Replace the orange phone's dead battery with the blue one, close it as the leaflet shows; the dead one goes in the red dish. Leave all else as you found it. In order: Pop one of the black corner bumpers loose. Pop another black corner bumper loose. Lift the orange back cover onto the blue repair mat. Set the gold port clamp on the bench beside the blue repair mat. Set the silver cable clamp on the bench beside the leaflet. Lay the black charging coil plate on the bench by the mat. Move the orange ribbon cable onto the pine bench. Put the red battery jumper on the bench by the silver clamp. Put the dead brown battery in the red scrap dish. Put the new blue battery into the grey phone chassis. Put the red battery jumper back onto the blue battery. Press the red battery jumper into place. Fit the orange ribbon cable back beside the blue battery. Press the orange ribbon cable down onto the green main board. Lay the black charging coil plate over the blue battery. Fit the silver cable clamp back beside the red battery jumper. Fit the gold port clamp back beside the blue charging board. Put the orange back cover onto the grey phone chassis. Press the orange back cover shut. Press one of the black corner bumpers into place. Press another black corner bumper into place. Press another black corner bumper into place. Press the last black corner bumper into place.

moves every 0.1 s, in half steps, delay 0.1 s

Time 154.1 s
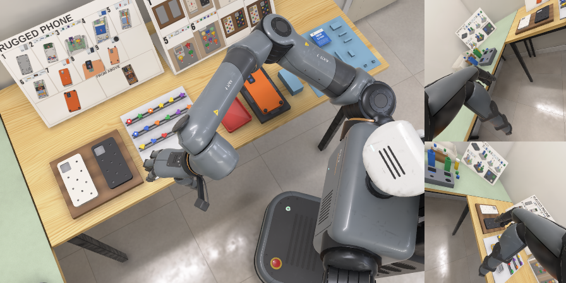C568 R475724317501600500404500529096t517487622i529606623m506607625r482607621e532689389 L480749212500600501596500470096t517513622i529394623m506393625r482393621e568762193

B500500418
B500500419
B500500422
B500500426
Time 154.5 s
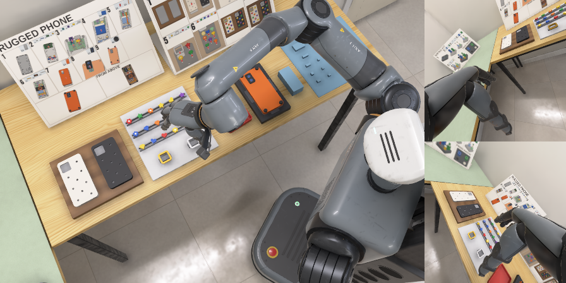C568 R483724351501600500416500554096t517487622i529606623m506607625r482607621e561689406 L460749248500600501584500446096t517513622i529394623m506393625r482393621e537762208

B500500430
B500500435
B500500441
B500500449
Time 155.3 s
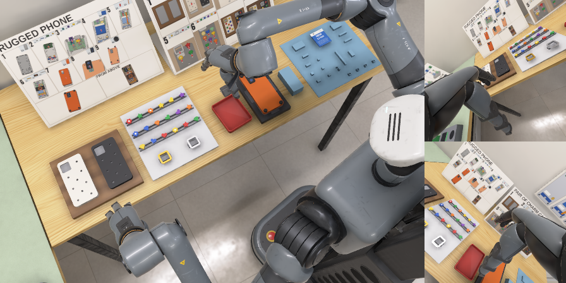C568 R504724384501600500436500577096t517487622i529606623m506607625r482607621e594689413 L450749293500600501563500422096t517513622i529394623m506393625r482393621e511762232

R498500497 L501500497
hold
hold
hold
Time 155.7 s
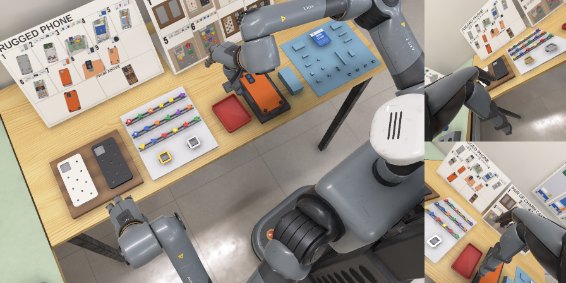C568 R504724385501600500437500578096t517487622i529606623m506607625r482607621e595689413 L450749295500600501562500422096t517513622i529394623m506393625r482393621e510763233

hold
hold
Rm500499500
Rm500488501r501494501
Rm500457489r503467498
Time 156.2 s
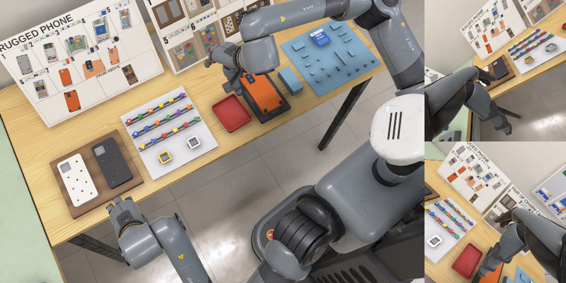C568 R504724385501600500437500578096t517487622i529606623m506607625r482607621e595689413 L450749295500600501562500422096t517513622i529394623m506393625r482393621e510763233

Ri500499500m500442465r505439475
Rm500457456r504446454
Rm500481467r502471452
Rr500493474
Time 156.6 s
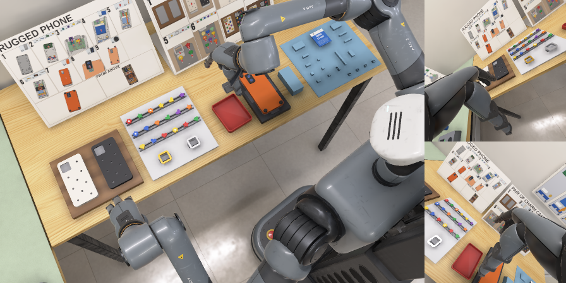C568 R504724385501600500437500578073t517487622i529605624m506548593r487547597e595689413 L450749295500600501562500422096t517513622i529394623m506393625r482393621e510763233

Rm500498493
Rm500499495r500500495
hold
R506508498503500501500m500500499e507492500
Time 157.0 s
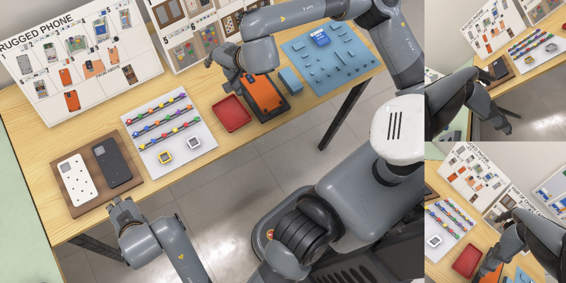C568 R504724385501600500437500578071t517487622i529605624m506544576r487540568e595689413 L450749295500600501562500422096t517513622i529394623m506393625r482393621e510763233

R517522496508502504500e517480501
R531538496512504507500e529470500
R548556500512506507500e539460498
R564572506509508503500e548454497
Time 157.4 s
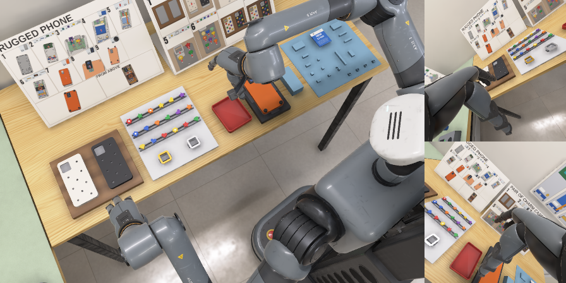C568 R509730385497600507439493579071t517487622i529605624m506544575r487540567e601683413 L450749295500600501562500422096t517513622i529394623m506393625r482393621e510763233

R580580509504510502500e554454495
R590580510498512501500e558458493
R590574510494512499500e552464492
R581560507493510497500e543474493
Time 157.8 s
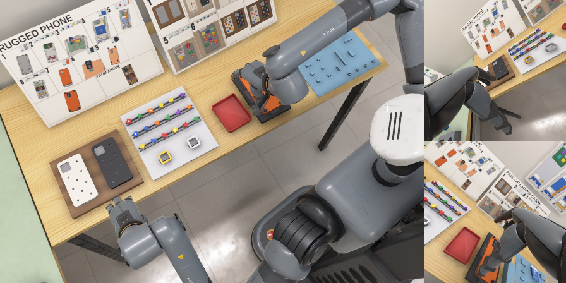C568 R527748387496600509446490583071t517487622i529605624m506544575r487540567e613674412 L450749295500600501562500422096t517513622i529394623m506393625r482393621e510763233

R559540502493508497500e530484495
R529518500496506498500e515492497
R508506502e503496498
R500500500
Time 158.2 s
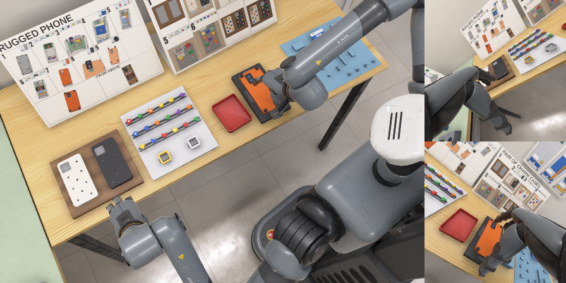C568 R538755387497600506450494586071t517487622i529605624m506544575r487540567e618672411 L450749295500600501562500422096t517513622i529394623m506393625r482393621e510763233

hold
hold
R501532502t500505501i499490501 L510506541503514501500t500496501i500504501m500505500r500505500e498480487
R503564501499500498500t500510502i499485501 L522512581504530502500t500490502i499510501m500511500r501511500e486474490
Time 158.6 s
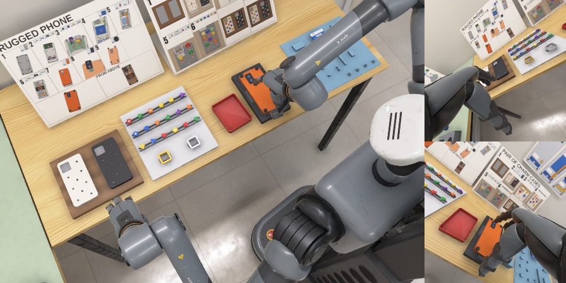C568 R537756387497600506450494586070t517487622i529604624m506544575r487540567e616672411 L450749296500600501561501421096t517513622i529394624m506393625r482393621e510761232

R501568502t500511501i499485497 L526514598506534501500t500490501i499511501m500512500r501512500
R501554502t500511499i499487489 L524514599507534500500t500488500i499512500m500512500r501512500
R500546500t500511494i499487485 L525514596507534500500t500489500i499511500m500512500r501512500
R502542499t500513487i499489489 L526512595508536502500t500488500i499511500m500512500r501512500
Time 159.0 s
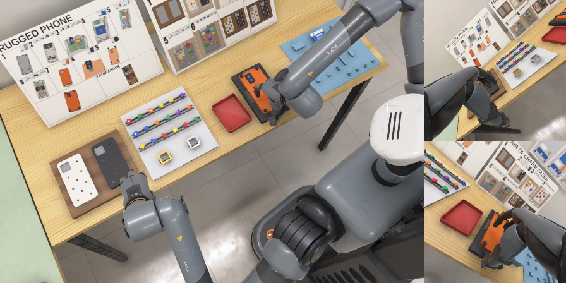C568 R538769387498600505450495586045t517502623i527583617m506544575r487540567e609677413 L455752317501600505539504408074t517499624i528409625m506408625r483408621e503758235

R502526499t500512486i499490495 L525512596508534502500t500486500i499511500m500512500r501512500
R500508500t500510490i499490499 L524514599507534500500t500488500i499511500m500512500r501512500
Rt500510495i499495499 L526514598507534500500t500490500i499512500m500512500r501512500
Rt500510499i499495500 L525512596507534500500t500491500i499512500m500512500r501512500
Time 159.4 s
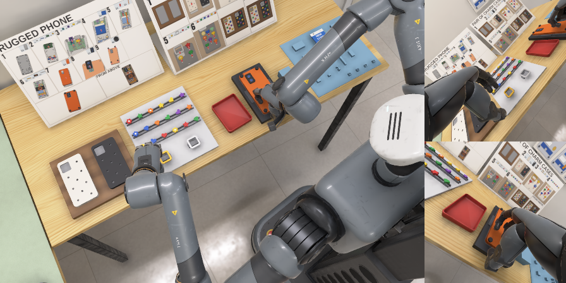C568 R538774387498600505450495586023t517517608i526569609m506544575r487540567e608679413 L461755338502600509514509401044t517484624i526423625m506424625r485424621e494755243

Rt500506500i500499500 L525512596508534497500t500491500i499506500m500505500r500505500
Rt500502499i499495498m500500498r500500499 L523512597508534497500t500492500i500505500m500505500r500504500
Rt500497500i500498500m500500499r500499500 L523512597508534497500t500494499i500506499m500503499r500502500
Rt500502500m500500501r500500501 L523512597508534497500t499500500i500502500m500502500
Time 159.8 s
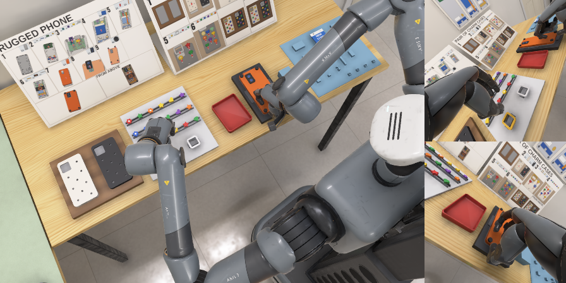C568 R538774387498600505450495586014t517524607i526565608m506544574r487540566e608679413 L467757359507599512488513402024t517474624i525433625m506433625r486433621e484753257

Rt500503500i500500501m500500501r500500501 L523514597508534497500t500496499i500503499m500502499
Rt500504500 L522512591506532498500t501486496i499508498m500504499
Rt500504498i499495498m500500499r500500499 L514506558504520499500t500498500i500501500m500501500
Rt501510496i499489495m500500497r500500497 Lt500504501i500496501m500499501
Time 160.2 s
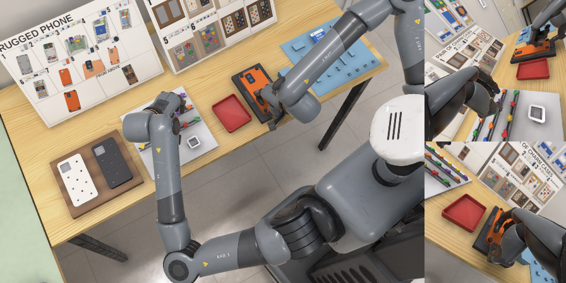C568 R538774387498600505450495586011t517526608i526565609m506544575r487540567e608679413 L472760379512598514465517408010t517465621i525440623m506436624r486434621e480753274

Rt500501500i500499500m500501500r500500499
Ri501505502m500500501r500500501
hold
hold
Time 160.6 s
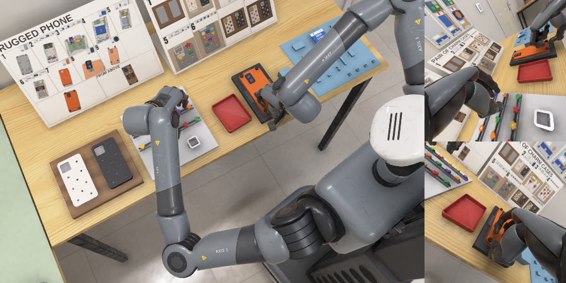C568 R538774387498600505450495586008t517529607i525563608m506544575r487540566e608679413 L472760380512598515464518408020t517471623i525434625m506435625r486434621e480753274

L501500502
hold
hold
hold
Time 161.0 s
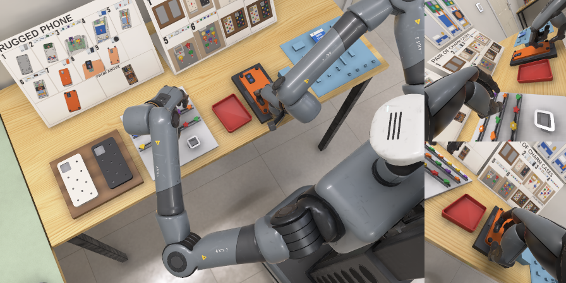C568 R538774387498600505450495586009t517528607i526564609m506544575r487540567e608679413 L472760380512598515464518408021t517472623i525434625m506435625r486434621e480753274

hold
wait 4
R499512503
R499524506501498502500
R499524506
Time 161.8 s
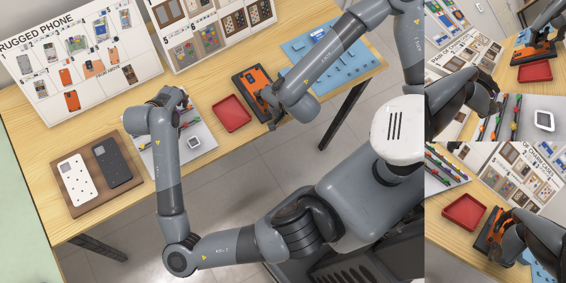C568 R538776388498600505449494586009t517528607i526564609m506544575r487540567e607680414 L472760380512598515464518408021t517472623i525434625m506435625r486434621e480753274

R499516503
R500512500
R500512500
hold
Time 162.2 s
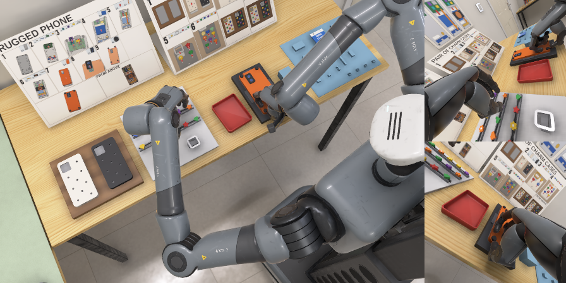C568 R537779388497600506449493586009t517528607i526564608m506544575r487540567e605682414 L472760380512598515464518408021t517472623i525434625m506435625r486434621e480753274

hold
R504500495503500501500i500501502
R504496492505500504500
R503500493504500502500i500501502
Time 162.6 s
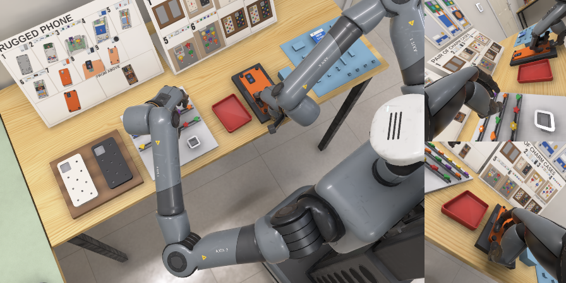C568 R538779388495600508449491586010t517528607i526565609m506544575r487540567e605681413 L472760380512598515464518408021t517472623i525434625m506435625r486434621e480753274

R502506496
Ri500500501
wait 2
Rt500505500i499495500
hold
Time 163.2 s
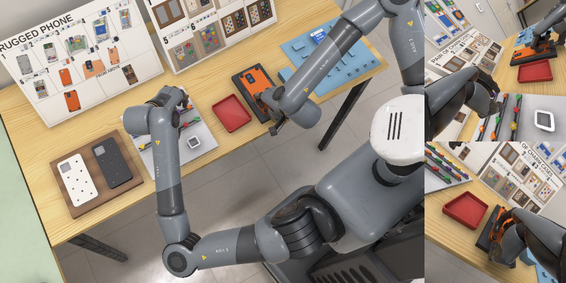C568 R538779388495599509450490586010t517528607i526565609m506544575r487540567e604681413 L472760380512598515464518408021t517472623i525434625m506435625r486434621e480753274

hold
R502504499i500495500
Rt500496500
Ri500496500
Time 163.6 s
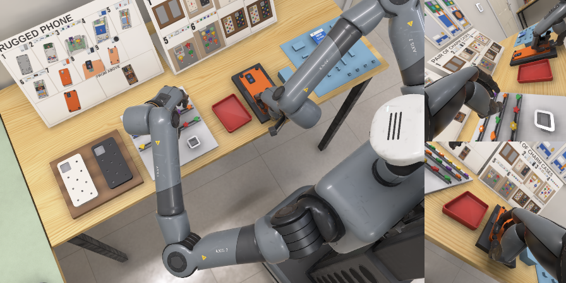C568 R538779388495600509450490586003t517532607i525559608m506544575r487540567e604681413 L472760380512598515464518408021t517472623i525434625m506435625r486434621e480753274

Ri500496500
Rt501504499i500498499r500500499
Rt501513495i499491495m500500497r500500497
Rt503519491i499485490
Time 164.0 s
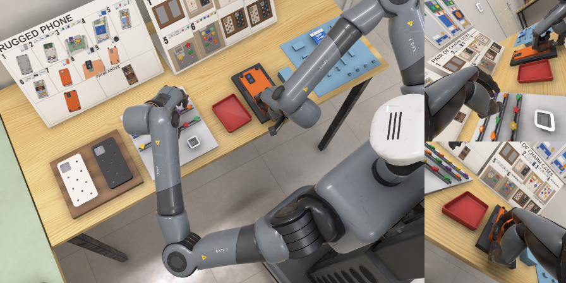C568 R538779388495600509450490586003t518531607i525557608m506544575r487540566e604682413 L472760380512598515464518408021t517472623i525434625m506435625r486434621e480753274

Rt503519491i499484490m500500497r500500497
Rt504519491i499484491m500500497r500500497
Rm500500497r500500497
Rt505520489i499484490m500500497r500500497
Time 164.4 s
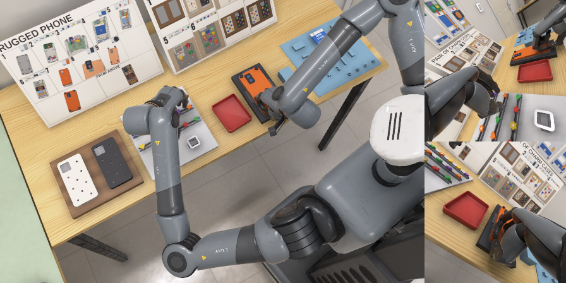C568 R538779387495600508450490586000t516533607i525555607m506544570r487540562e604681413 L472760380512598515464518408021t517472623i525434625m506435625r486434621e480753274

Rm500500497r500500497
hold
Rm500500497r500501498
hold
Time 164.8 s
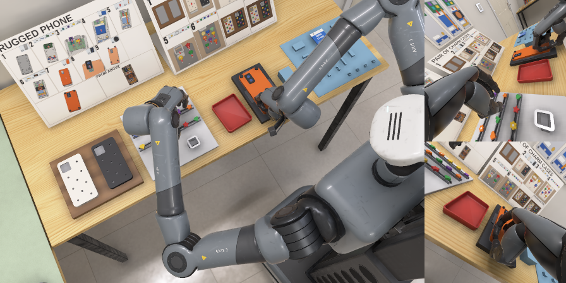C568 R538779387495600508450491586000t516534607i525555607m506544566r487541558e604681413 L472760380512598515464518408021t517472623i525434625m506435625r486434621e480753274

hold
Rm500501498r500501499
R504504502495500496500
R502504503486500490500
R502504503480500487500
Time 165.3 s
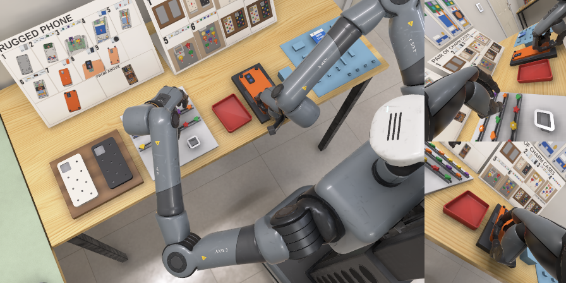C568 R538779387499600503450497587000t516534607i525555607m506545564r487542557e605682414 L472760380512598515464518408021t517472623i525434625m506435625r486434621e480753274

R502504503477500487500
R502504503481498489500
R504504502489498495500
Rt505518490i499484491r500501499
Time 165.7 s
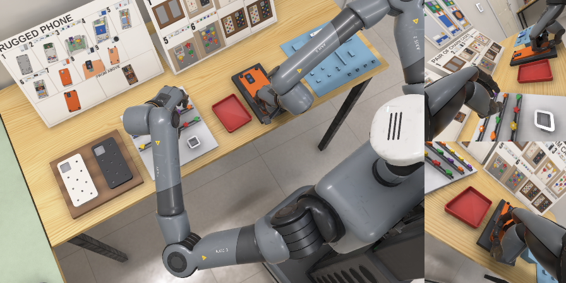C568 R538779387506599491450511586000t516535606i525554607m506545564r487542557e610684416 L472760380512598515464518408021t517472623i525434625m506435625r486434621e480753274

Rt505516492i499486493
Rt505513494i499489495m500500501r500500501
Rt503507497i500495497r500500501
Rt500500499i500500499m500500499
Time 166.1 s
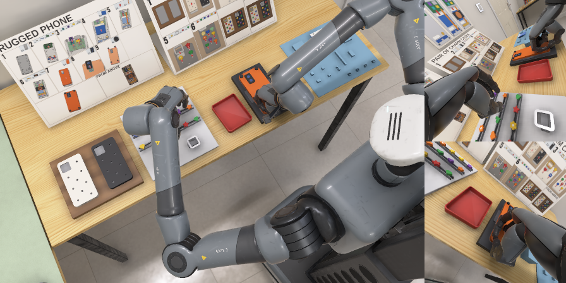C568 R538779387505599491450511586000t516535607i525553608m506545564r486543557e610684417 L472760380512598515464518408021t517472623i525434625m506435625r486434621e480753274

Rt500499499i500501499m500500499
Rt500499500i500502500
Rt500498500i500502500
Rt500497500i500503500
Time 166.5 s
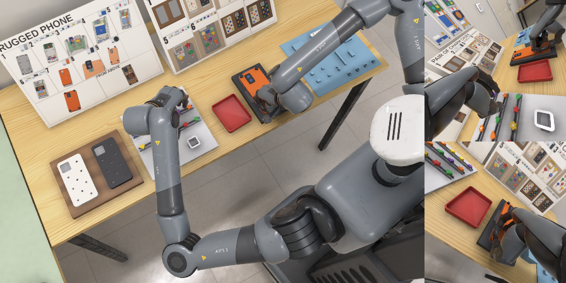C568 R538779387505599491450511586000t516533606i525555607m506545563r486543557e610684417 L472760380512598515464518408021t517472623i525434625m506435625r486434621e480753274

Rt501494501i501508501m500499504r500498503
Ri501510502m500500506r500499505
Rt501498501i501510503m500500506r500499505
Ri501509503m500500506r500499505
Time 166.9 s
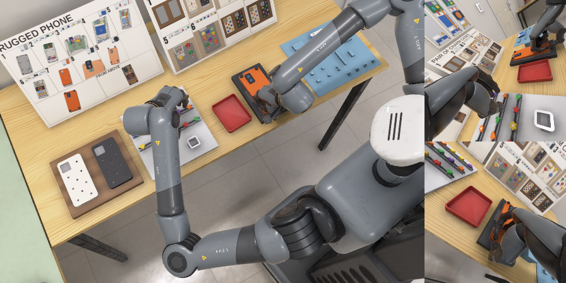C568 R538779387505599491450511586008t516528607i525561607m506544569r487541562e610684417 L473760380512598515464518408021t517472623i525434625m506435625r486434621e480753274

Ri501508504m500500505r500499504
Ri501508504m500499504
Rr500500502
Ri501507505m500500501
R499504503502500499500
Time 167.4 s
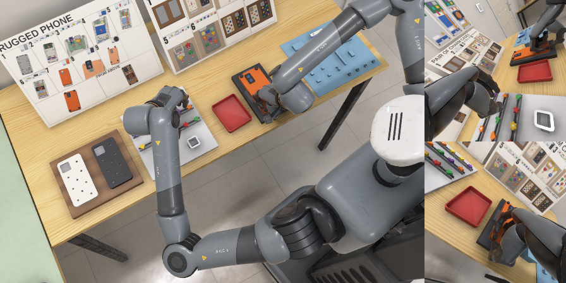C568 R538779387505599491450511586009t517529608i526564607m506543574r487540566e610684417 L473760380512598515464518408021t517472623i525434625m506435625r486434621e480753274

R499496503507500503500t501500500
R501492502511500505500
R503488501512500507500
R517486508513502508500i500500501e505480489
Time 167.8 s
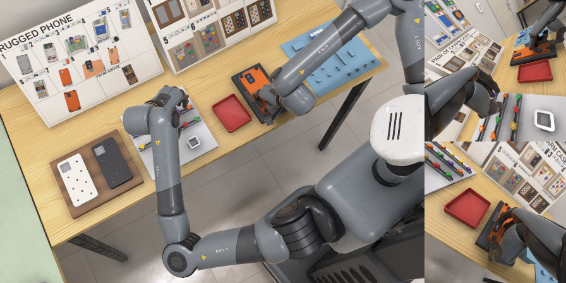C568 R538777387502600497449504586012t517529608i526570612m506544575r487540567e610682415 L472760380512598515464518408021t517472623i525434625m506435625r486434621e480753274

R540490521513500508500i500495498
R555496529512500507500i500494497
R554502531511500505500
R540506524509500503500
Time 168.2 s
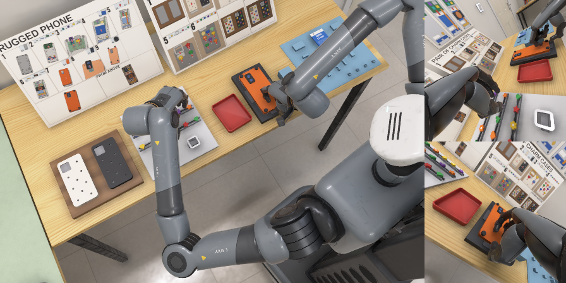C568 R547775392496600506449493586010t518528608i526565610m506544575r487540567e619679416 L472760380512598515464518408021t517472623i525434625m506435625r486434621e480753274

R519504511
hold
hold
hold
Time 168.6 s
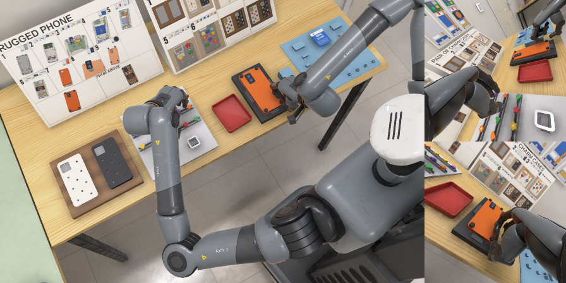C568 R551776395495600509450490586009t518529608i526564609m506544575r487540567e621679416 L472760380512598515464518408021t517472623i525434625m506435625r486434621e480753274

R500506500
R500512500497502499500
R500516500
R502514499
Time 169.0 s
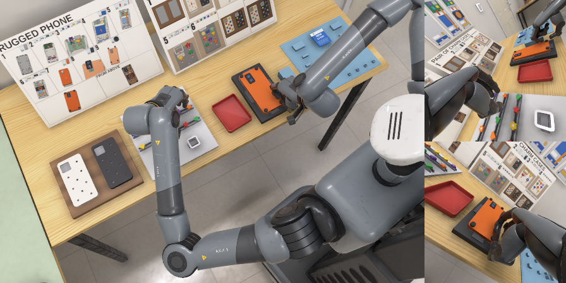C568 R550778395496600508450491586009t518529608i526564609m506544575r487540567e620680417 L472760380512598515464518408021t517472623i525434625m506435625r486434621e480753274

R502508499
hold
hold
Rt500502500i500496500
hold
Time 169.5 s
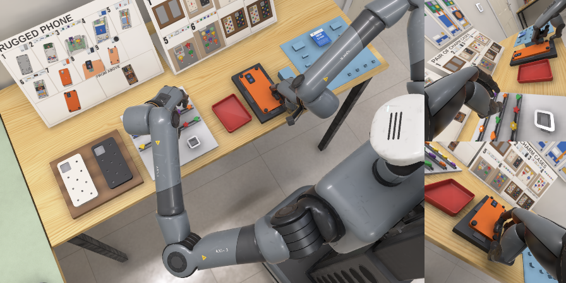C568 R550779395495600508450491586009t518529608i526564608m506544575r487540567e619680417 L472760380512598515464518408021t517472623i525434625m506435625r486434621e480753274

Rt500502500i500496501
Rt500503500i500496501
Ri500496501
Rt500503500i500495500
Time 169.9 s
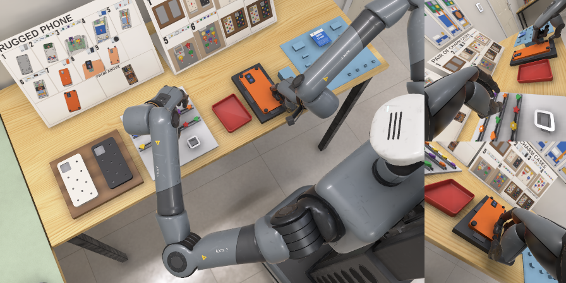C568 R550779395495600508450491586003t518532608i525559609m506544575r487540567e619680417 L472760380512598515464518408021t517472623i525434625m506435625r486434621e480753274

Rt500503500i500495500
Rt500502499i500498499
Rt501510495i499491495m500500498r500500498
Rt503517490i499485490m500500497r500500497
Rt503520489i499482488m500500497
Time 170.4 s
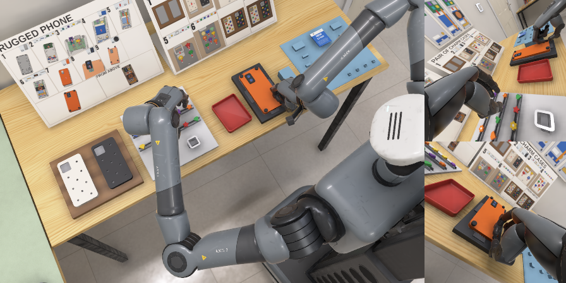C568 R550779395495600508451491586001t517533608i525557608m506544573r487540565e619680417 L472760380512598515464518408021t517472623i525434625m506435625r486434621e480753274

Rt503521488i498481488m500500497r500500497
Rm500500497r500500497
Rm500500497r500500497
Rm500500497r500500497
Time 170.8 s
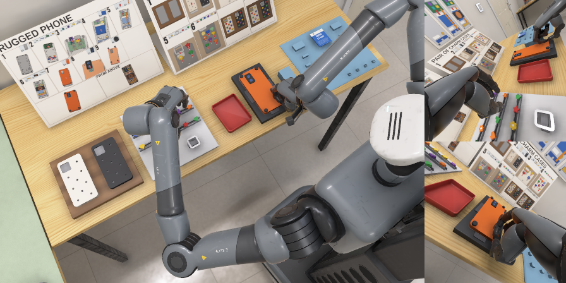C568 R550779395495600508451491586000t516534607i525555607m506544569r487540561e619680417 L472760380512598515464518408021t517472623i525434625m506435625r486434621e480753274

hold
Rt506520488i499484490m500500497r500501497
hold
R505504504495500496500m500500497r500501498
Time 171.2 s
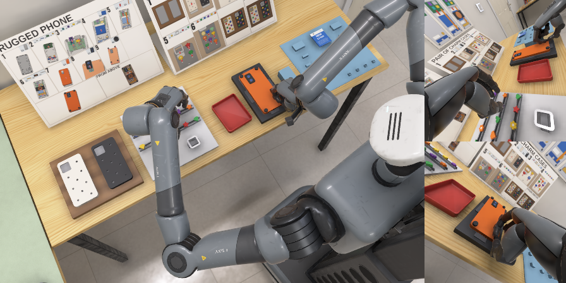C568 R550779394496600507451491586000t515535608i525555607m506544566r487541558e619680417 L472760380512598515464518408021t517472623i525434625m506435625r486434621e480753274

R505504504485500491500
R504504507480500487500
R504504507477498487500t506520487m500501499r500501499
R505504504481498489500
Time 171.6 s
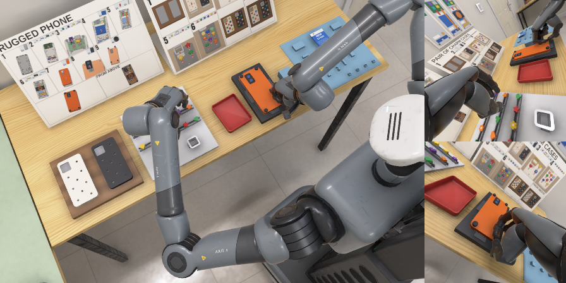C568 R550779394503600496451505587000t515535608i525554607m506544564r487542557e622681417 L472760380512598515464518408021t517472623i525434625m506435625r486434621e480753274

hold
Rt506520488i499483489
R504508502
hold
hold
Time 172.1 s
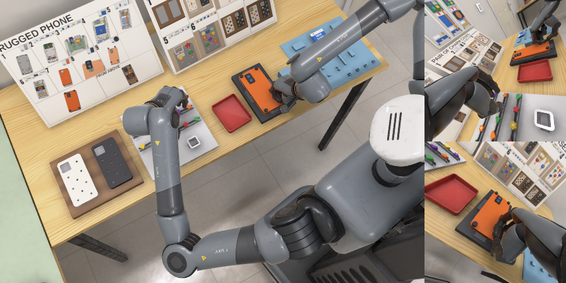C568 R550778394505599490450511586000t516536607i525554608m506545563r486543556e625682418 L472760380512598515464518408021t517472623i525434625m506435625r486434621e480753274

Rt503511495i499491495
Rt500500499i500499500
Rt500499500i500501500
Rt500498500i500502500
Rt500498500i500503500
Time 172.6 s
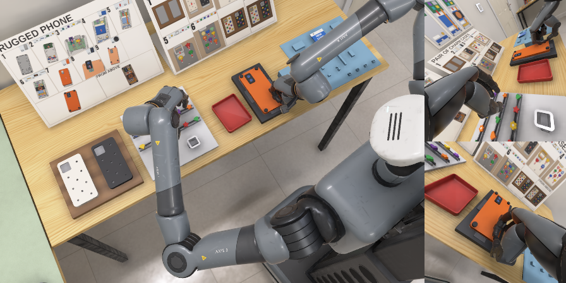C568 R550779395506599490450511586000t515534607i525554607m506545563r486543556e625682418 L472760380512598515464518408021t517472623i525434625m506435625r486434621e480753274

Rt500498500i500504501
Rt501492501i501510501m500499504r500499504
Rt502493500i501512502m500498507r500499505
R504506502t502497501i501513503m500499508r500499505
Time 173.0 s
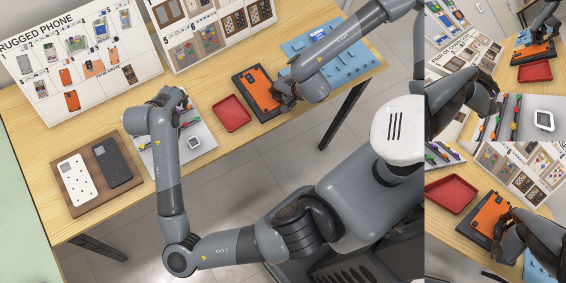C568 R550779394506599490450511586006t516529607i525558606m506544565r487542558e625682418 L472760380512598515464518408021t517472623i525434625m506435625r486434621e480753274

Rt501500500i501511503m500500506r500499505
Rt500501500i501510503m500501505r500499505
Ri501509504r500499504
Rm500500502
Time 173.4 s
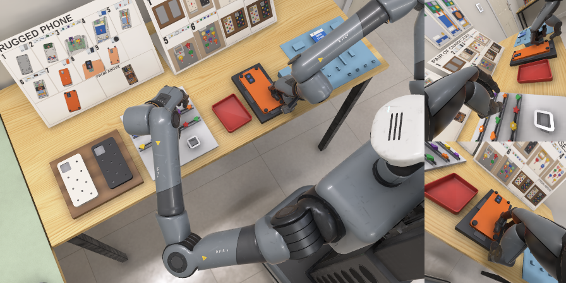C568 R551779394505599490450511586010t517528608i526564606m506544574r487540565e625682418 L473760380512598515464518408021t517472623i525434625m506435625r486434621e480753274

Ri500508505r500500501
R501502504
R501496504i500508505
R498490501499496498500i500506505
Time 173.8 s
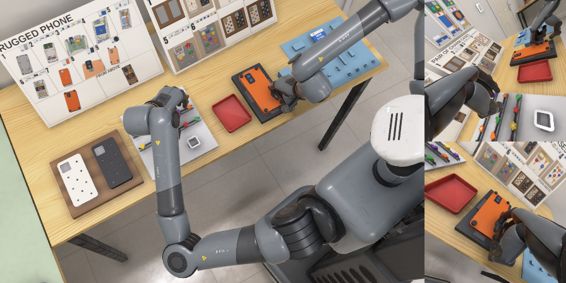C568 R551778395506599490450511586012t517528607i526568609m506544575r487540566e626681418 L472760380512598515464518408021t517472623i525434625m506435625r486434621e480753274

R497484499499488498500
R493480497499480498500i500500501
R491478494500472500500i499494497e521492496
R491484494500474500500i499493496e517492496
